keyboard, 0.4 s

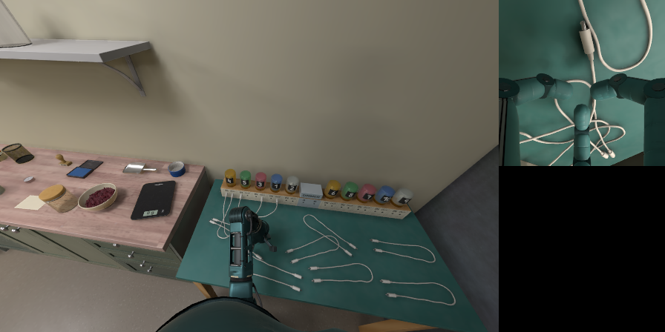R 17 760 316, -10 99 -2, -98 -10 -18, 22, tips 0 -20 137, 17 10 136, -17 10 136. Base. Head -23 43. Camera 801, 0 68 73, 100 0 0

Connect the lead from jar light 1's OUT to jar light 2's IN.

> r1 s6 k8 q14 l3
